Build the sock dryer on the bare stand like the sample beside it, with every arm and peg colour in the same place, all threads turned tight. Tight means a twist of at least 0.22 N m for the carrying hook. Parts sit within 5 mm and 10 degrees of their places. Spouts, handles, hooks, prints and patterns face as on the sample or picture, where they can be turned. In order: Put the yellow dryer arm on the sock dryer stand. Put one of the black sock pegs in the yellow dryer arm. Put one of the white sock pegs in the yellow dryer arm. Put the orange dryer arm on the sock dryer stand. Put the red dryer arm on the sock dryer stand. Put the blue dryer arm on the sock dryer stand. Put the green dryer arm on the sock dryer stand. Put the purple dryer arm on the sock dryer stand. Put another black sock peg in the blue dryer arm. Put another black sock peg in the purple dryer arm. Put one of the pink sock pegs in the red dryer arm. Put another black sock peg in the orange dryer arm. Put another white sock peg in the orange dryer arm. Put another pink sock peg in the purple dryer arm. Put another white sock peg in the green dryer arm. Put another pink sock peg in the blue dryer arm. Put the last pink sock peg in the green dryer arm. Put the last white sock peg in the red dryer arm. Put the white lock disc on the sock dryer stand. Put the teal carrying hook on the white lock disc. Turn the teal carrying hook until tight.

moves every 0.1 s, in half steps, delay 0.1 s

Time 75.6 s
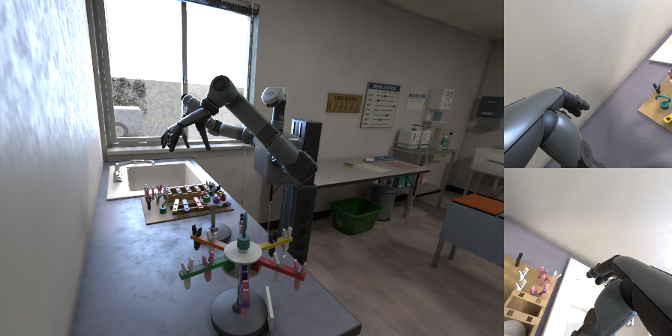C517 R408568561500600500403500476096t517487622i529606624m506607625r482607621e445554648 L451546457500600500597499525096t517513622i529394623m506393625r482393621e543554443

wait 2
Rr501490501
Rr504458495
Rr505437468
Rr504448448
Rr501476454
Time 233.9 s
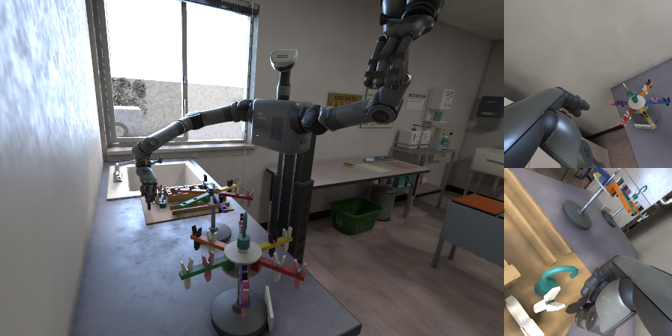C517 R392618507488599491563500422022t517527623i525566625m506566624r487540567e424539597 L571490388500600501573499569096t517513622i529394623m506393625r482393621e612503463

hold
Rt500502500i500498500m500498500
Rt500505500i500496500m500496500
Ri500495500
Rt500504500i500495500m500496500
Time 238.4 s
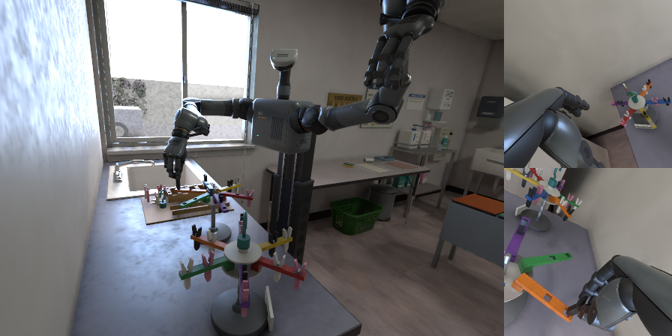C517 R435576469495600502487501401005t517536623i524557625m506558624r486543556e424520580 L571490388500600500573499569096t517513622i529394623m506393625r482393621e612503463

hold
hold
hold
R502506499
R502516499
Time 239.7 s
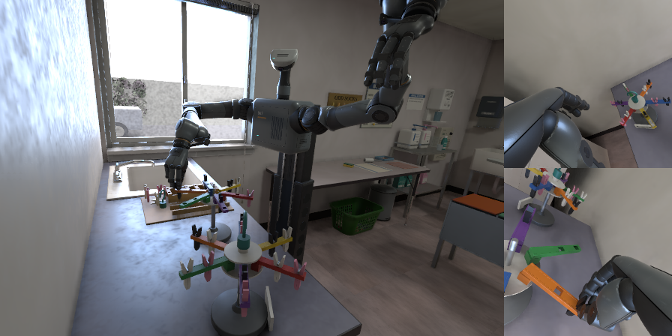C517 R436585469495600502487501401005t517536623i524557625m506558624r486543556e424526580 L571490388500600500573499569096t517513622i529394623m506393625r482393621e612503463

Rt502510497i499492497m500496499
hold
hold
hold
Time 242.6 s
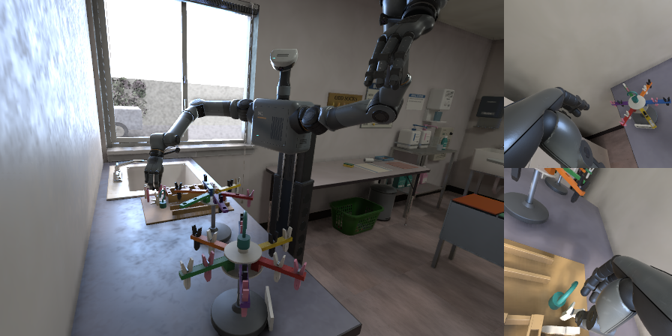C517 R397608520500600501501501400022t516528624i525567625m506566624r487540567e424523618 L571490388500600500573499569096t517513622i529394623m506393625r482393621e612503463

R500510500
R500524500500498500500
R500532500
R500534500
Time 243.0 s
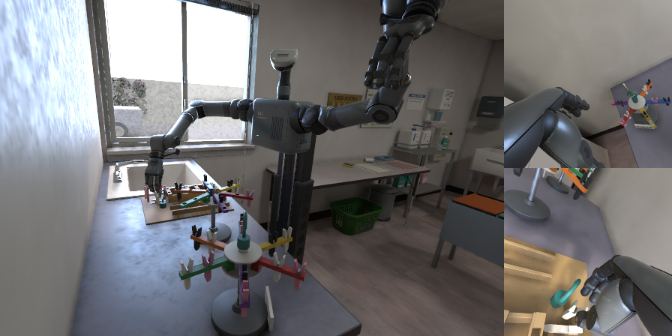C517 R397612520500600501502501400022t516528624i525567625m506566624r487540567e424525618 L571490388500600500573499569096t517513622i529394623m506393625r482393621e612503463

R501530502
R501522502
R500510500
hold
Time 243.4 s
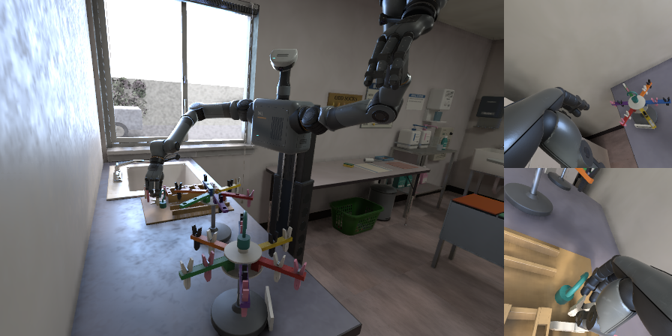C517 R397618520500600501502501400022t516528624i525567625m506566624r487540567e424528616 L571490388500600500573499569096t517513622i529394623m506393625r482393621e612503463

hold
Rt500503500i500497500m500498500
Rt500505500i499494500m500495500
hold
Rt500505500i499494500m500495500
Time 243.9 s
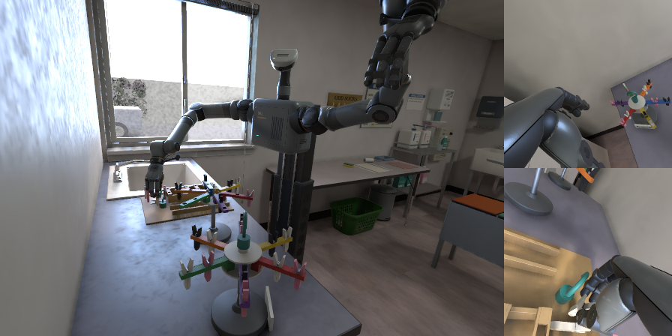C517 R397618520500600501502501400015t516531624i525563625m506563624r487540567e424528616 L571490388500600500573499569096t517513622i529394623m506393625r482393621e612503463

Rt500504500i499494500m500495500
Rt500504500i499494500m500495500
Rt500504500i499494500m500495500
Rt501502499i500498499m500499499
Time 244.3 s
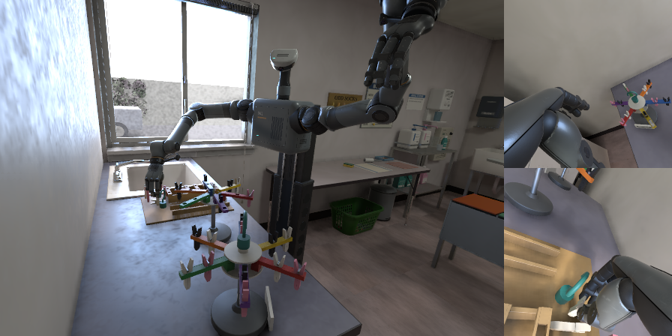C517 R397617520500600501502501400007t516534624i524557625m506558625r487540567e424528616 L571490388500600500573499569096t517513622i529394623m506393625r482393621e612503463

Rt501507498i500497498m500498499r500500499
Rt502512496i500495498m500497498r500500497
Rt501513496i500494498m500496498
Ri499493498m500495498r500500497
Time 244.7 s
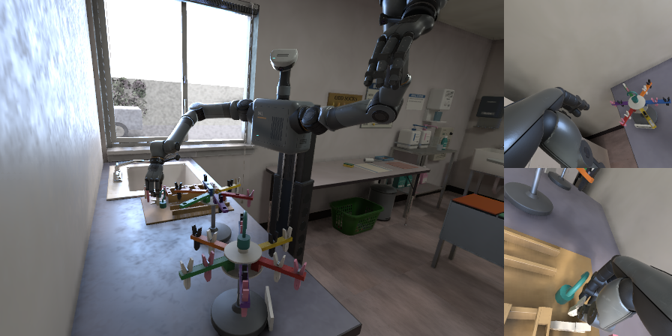C517 R397618520500600501502501400005t517535623i524557625m506557624r487540565e424528616 L571490388500600500573499569096t517513622i529394623m506393625r482393621e612503463

R500494500i499492497r500500497
R500474500r500500497
R500452500r500500497e499470507
R502432499
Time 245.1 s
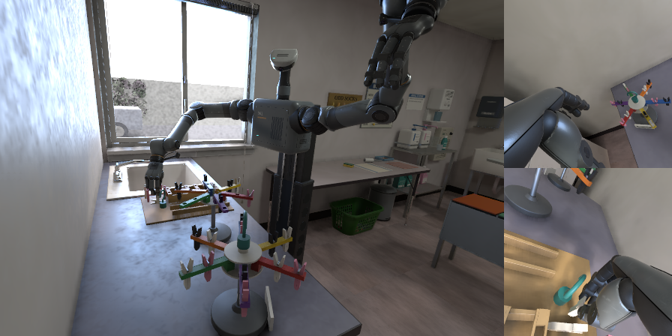C517 R397614520500600501502501400004t516535623i524556625m506557624r487540561e424527617 L571490388500600500573499569096t517513622i529394623m506393625r482393621e612503463

R504416495r500501497
R516406483500502500500
R530402467501504497500
R547412451501506497500r500501499
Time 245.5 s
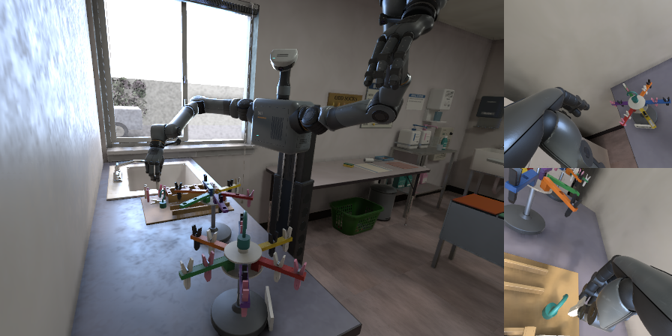C517 R400595517500600501501501400004t516535623i524556625m506557624r487541558e425519620 L571490388500600500573499569096t517513622i529394623m506393625r482393621e612503463

R560422438501506497500
R567430430501504497500e491484460
R570434426499504498500r500501499e491484455
R572438425499504498500e491488446
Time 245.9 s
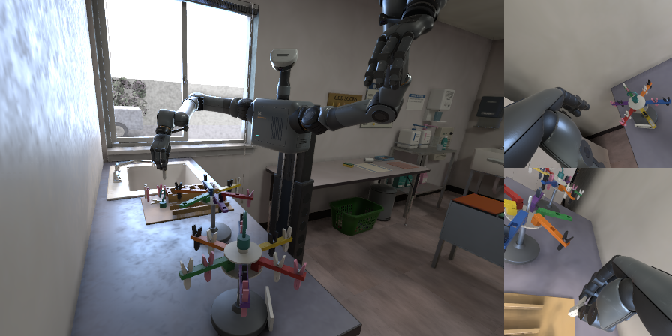C517 R413578503502600502497502400004t516535623i524556625m506557624r487542557e424514615 L571490388500600500573499569096t517513622i529394623m506393625r482393621e612503463

R572444425501504497500e491492435
R575454423501504497500e494494427
R576466421499506498500
R576484421499506498500
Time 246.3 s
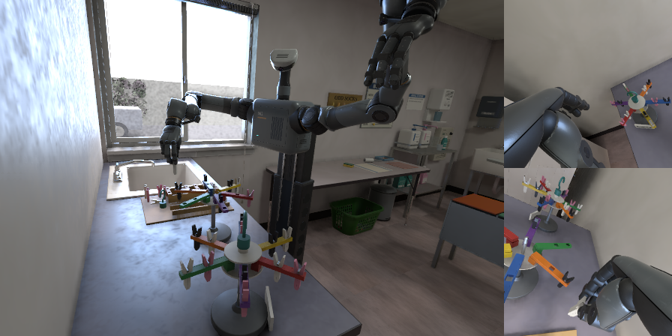C517 R429567486503600502493502400004t516535623i524556625m506557624r486543557e422512601 L571490388500600500573499569096t517513622i529394623m506393625r482393621e612503463

R572502425499504498500
R562514437499502498500
R549522450499502498500e511510443
R528530472
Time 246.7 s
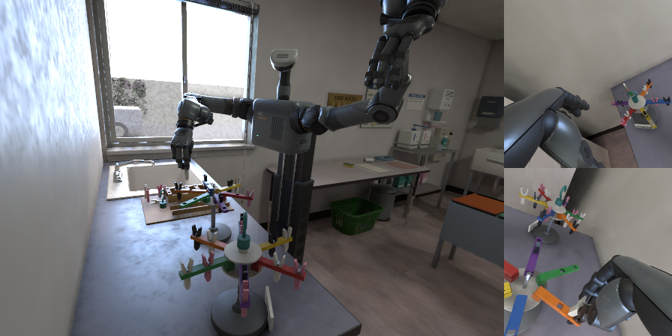C517 R444567471505600502490502401004t516535623i524556625m506557624r486543557e423514584 L571490388500600500573499569096t517513622i529394623m506393625r482393621e612503463

R511534490
R502522499500502500500
hold
hold
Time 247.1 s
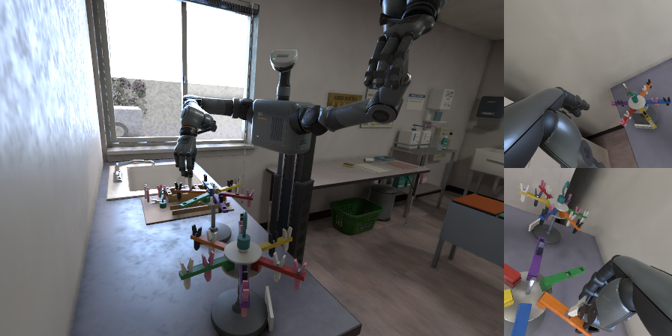C517 R447573468505600502489502401004t516535623i524556625m506557624r486543557e424517579 L571490388500600500573499569096t517513622i529394623m506393625r482393621e612503463

hold
R501504497504504500500
R499508494508508498500
R500508496506506499500
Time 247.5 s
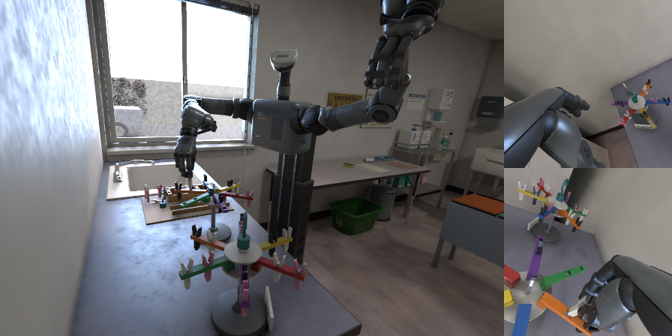C517 R447573468505600504487505401004t516535623i524556625m506557624r486543557e424517578 L571490388500600500573499569096t517513622i529394623m506393625r482393621e612503463

R502510499
R500510500t503512497i499494498
R500508500
hold
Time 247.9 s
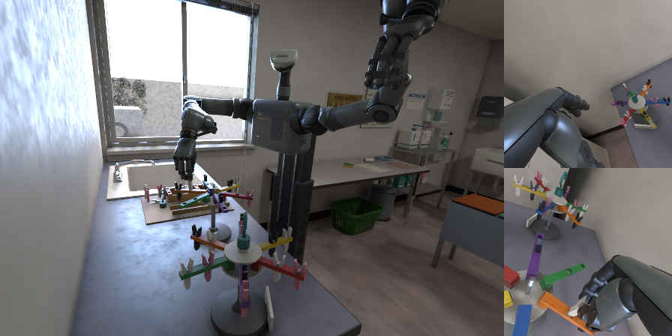C517 R447576467505600506485506401004t517535624i524556625m506557624r486543557e425517576 L571490388500600501573499569096t517513622i529394623m506393625r482393621e612503463

hold
R500500500
hold
R499502503502500499500
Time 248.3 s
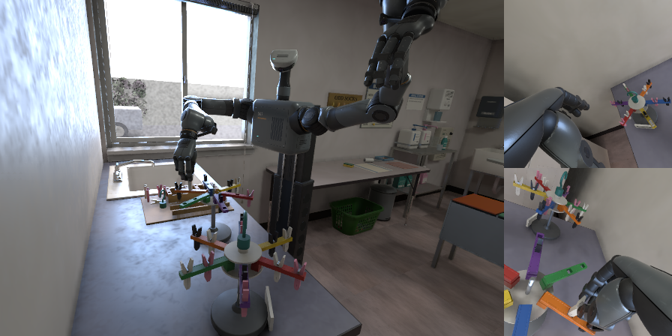C517 R447576467505600506485506401004t517536624i524556625m506557624r486543557e425518576 L571490388500600500573499569096t517513622i529394623m506393625r482393621e612503463

R499508503501496497500
R500516500501492497500
R500524500
R503528501
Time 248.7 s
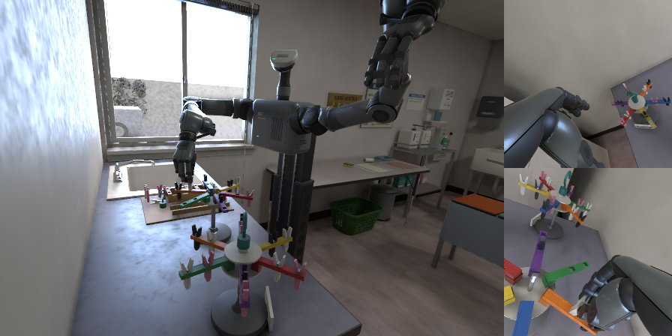C517 R447578467507600507489508401004t517536624i524556625m506557624r486543557e425519576 L571490388500600500573499569096t517513622i529394623m506393625r482393621e612503463

R503528501
R501524502
R500516500t501512496
R500510500
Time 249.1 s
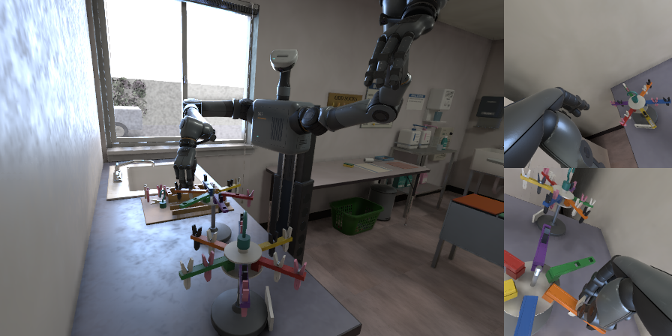C517 R447584467507600507489508401004t517536624i524556625m506557624r486543557e425522575 L571490388500600500573499569096t517513622i529394623m506393625r482393621e612503463

hold
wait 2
Rt501506498i500496499m500497499
Rt500499500i500499500m500499500
Ri500501500m500501500
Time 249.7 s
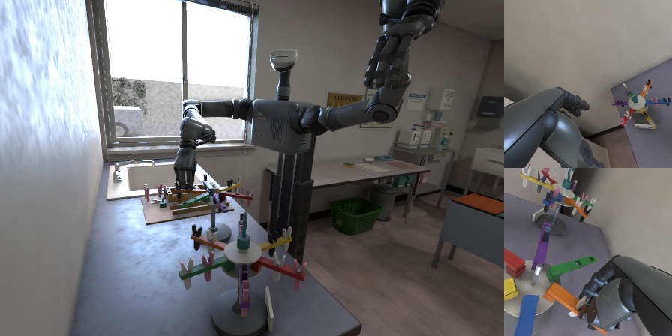C517 R447585467507600507489508401005t517535624i524557625m506557625r486543557e425523575 L571490388500600500573499569096t517513622i529394623m506393625r482393621e612503463

R500496500t500499500i500502500m500502500
R498476501t500499500i500503500m500503500
R496456505500504500500t500498500i500503500m500503500
R476456523503514501500t500493500i501508500m500507500r500499504e490470525
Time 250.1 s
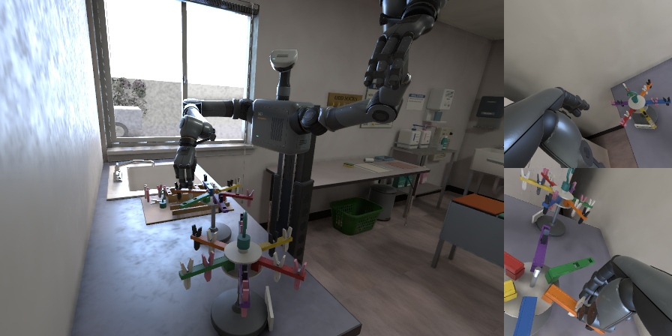C517 R447581467507600507488508401009t516533624i525559625m506559625r486543557e425522575 L571490388500600501573499569096t517513622i529394623m506393625r482393621e612503463

R454466546503524501500t500494500r500498506e489472544
R430482565501532502500r500498507e485478568
R417496579501536502500r500499505
R410504584502540504500r500500504
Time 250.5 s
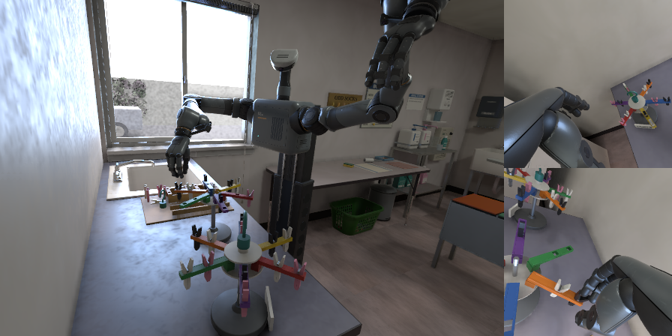C517 R435576478507600506469508405022t516527624i525566625m506566625r487540563e423516585 L572491388500600501573499569096t517513622i529394623m506393625r482393621e612503463

R411510581500540504500i500500499
R411518581500540504500r500500502
R416526581502540504500e504496565
R417534579502540504500e506500555
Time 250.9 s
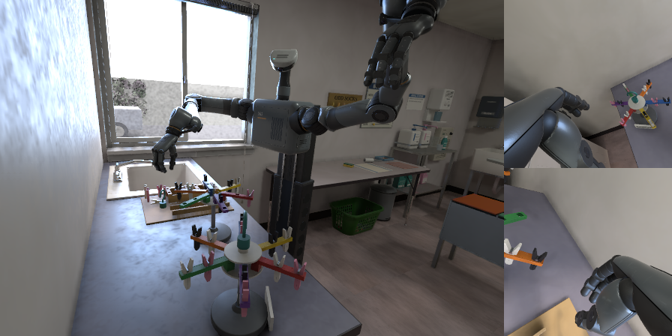C517 R416578497506600504441507420022t516527624i525566624m506566625r487541566e422516603 L571490388500600500573499569096t517513622i529394623m506393625r482393621e612503463

R415540579500540504500e508504554
R417546579500540504500e508508547
R418548578500540504500e508510538
R423552573500538504500e507514530
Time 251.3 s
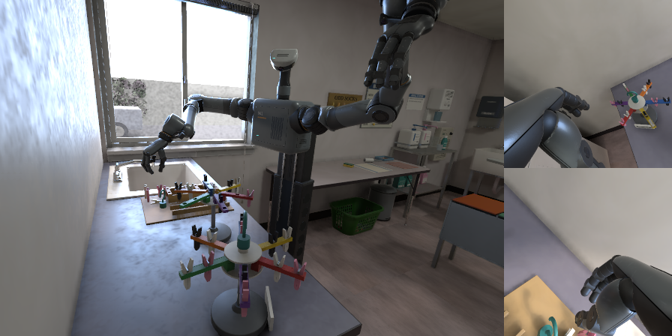C517 R397587514504600503419505441023t516527624i525566624m506566625r487540567e423516614 L571490388500600501573499569096t517513622i529394623m506393625r482393621e612503463

R433556563500536504500e504518521
R453562544500532504500
R472566525499526503500
R487558514499518503500
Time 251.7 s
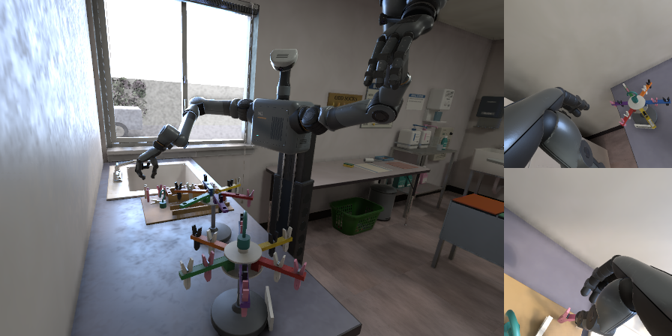C517 R384600527501600502407502464023t516527624i525566624m506566625r487540567e424520619 L571490388500600500573499569096t517513622i529394623m506393625r482393621e612503463

R496546505499510503500
R500524500
hold
hold
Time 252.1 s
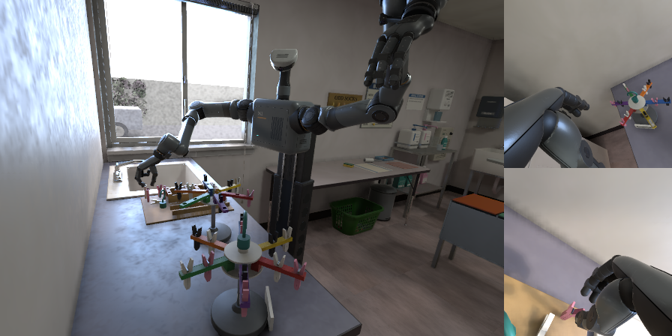C517 R383608528500600501404501471023t516527624i525566624m506566625r487540567e424526617 L571490388500600500573499569096t517513622i529394623m506393625r482393621e612503463

hold
hold
R500510500500502500500
R499522498
R502532499
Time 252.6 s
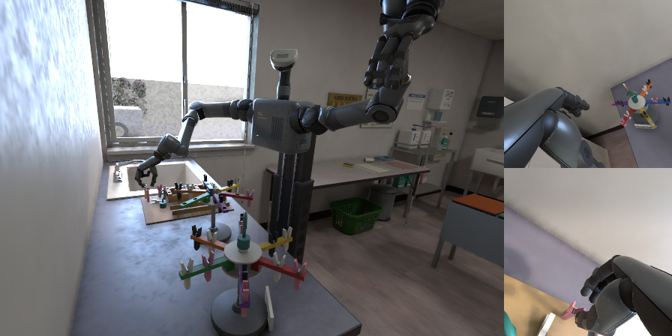C517 R383610528500600501404501471023t516527624i525566624m506566625r487540567e424527617 L571490388500600500573499569096t517513622i529394623m506393625r482393621e612503463

R502534499501500502500
R498528501
R500520500500500500500
R501512502e499502494
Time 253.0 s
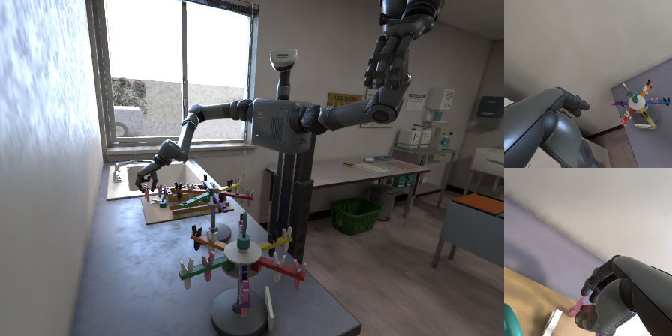C517 R383616527500600502404500471023t516527624i525566624m506566625r487540567e424531615 L571490388500600500573499569096t517513622i529394623m506393625r482393621e612503463

Re498494496
hold
hold
hold
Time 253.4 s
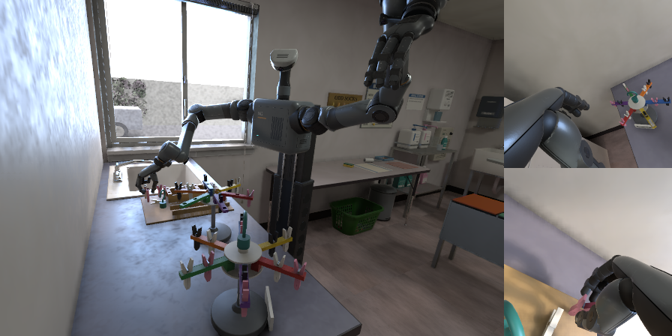C517 R383617527500600502404500472023t516527624i525566624m506566625r487540567e424530614 L571490388500600500573499569096t517513622i529394623m506393625r482393621e612503463

hold
Rt501506500i500496500m500494500
hold
Rt500506500i500496500m500494500
Rt500506500i500496500m500494500
Rt500505500i500496500m500494500
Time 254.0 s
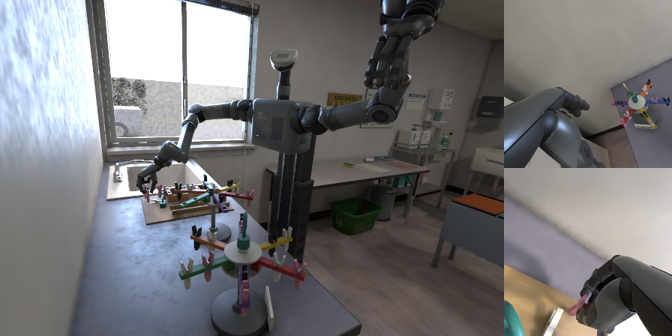C517 R383617527500600502404500472012t517532624i525563624m506560625r487540567e424530614 L571490388500600500573499569096t517513622i529394623m506393625r482393621e612503463

Rt500505499i500496500m500494499
Rt500501499i500495500m500499499
Rt500504499i500499500m500497499
Rt501509497i500498499m500496498r500500499
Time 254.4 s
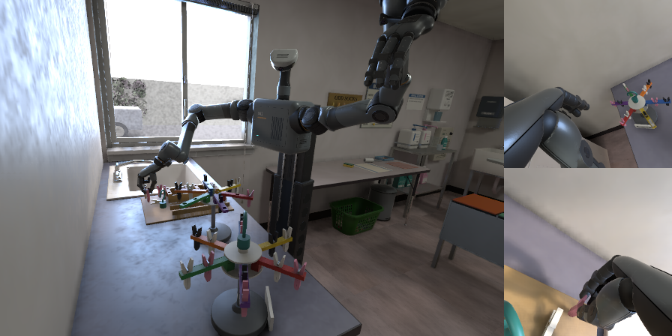C517 R383617527500600502404500472006t517535624i525559625m506556625r487540567e424530614 L571490388500600500573499569096t517513622i529394623m506393625r482393621e612503463

Rt501514496i500497498m500493497r500500497
Rt501514496i500495498
R500498500m500493497r500500497
R500484500r500500497
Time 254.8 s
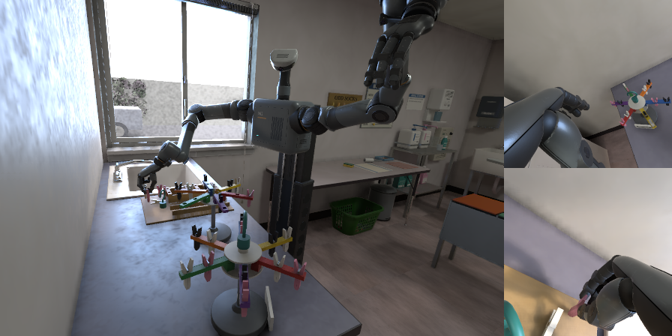C517 R383617527500600502404500472004t517537624i525559624m506556625r487540564e424530614 L571490388500600500573499569096t517513622i529394623m506393625r482393621e612503463

R500460500r500500497
R502436499r500500497
R504418495
R523412479r500501497
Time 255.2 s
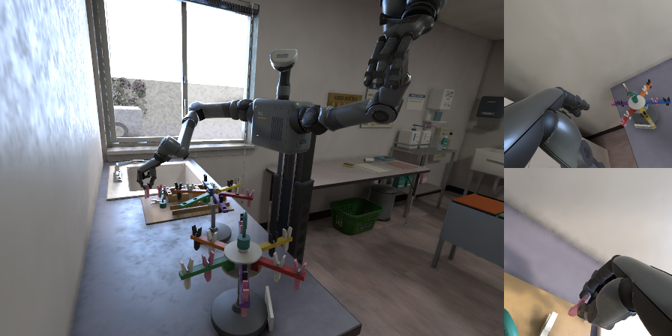C517 R383609527500600502404500472004t517537624i525559624m506556625r487541561e424527616 L571490388500600500573499569096t517513622i529394623m506393625r482393621e612503463

R553424450503498501500e492474475
R574434429e492482453
R582440422r500501498
R583444421500498500500
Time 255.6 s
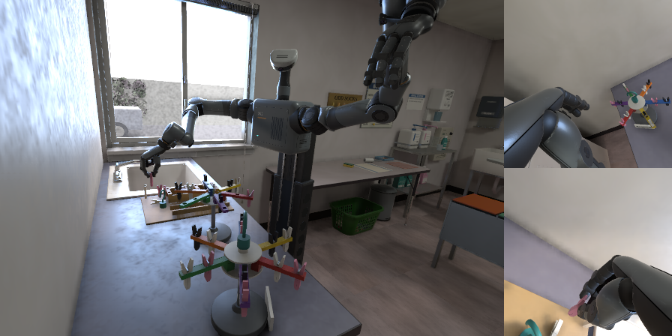C517 R393592518499600502404500471004t517537624i525559624m506556625r487541558e423521612 L571490388500600500573499569096t517513622i529394623m506393625r482393621e612503463

R585444421502496499500
R583444424503496501500e498492420
R583444424e503486413
R583444421500498500500e509486412
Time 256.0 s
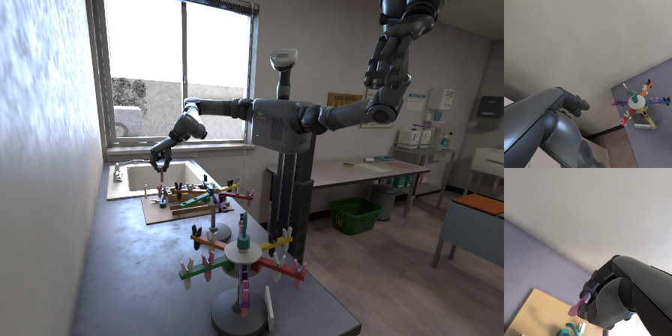C517 R412580501499600503405500469004t517537624i525559624m506556625r486542556e421520596 L571490388501600500573499569096t517513622i529394623m506393625r482393621e612503463

R583444421e516486409
R583448421502498499500e523488405
R587452420502496499500e534486400
R589462419e542484402
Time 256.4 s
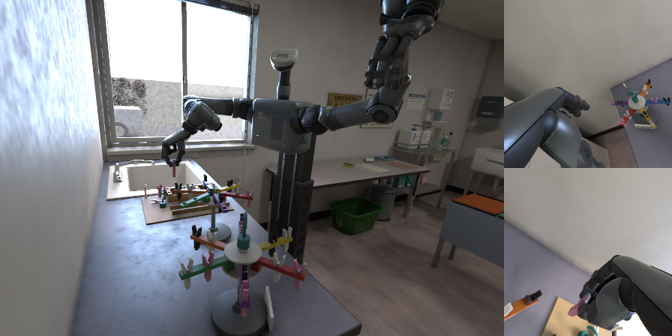C517 R430568483498600504405500468004t517537624i525559624m506556625r486542556e425517576 L571490388500600500573499569096t517513622i529394623m506393625r482393621e612503463

R589470419501496502500
R591476415
R593484414500498500500
R593494414500498500500e584492410
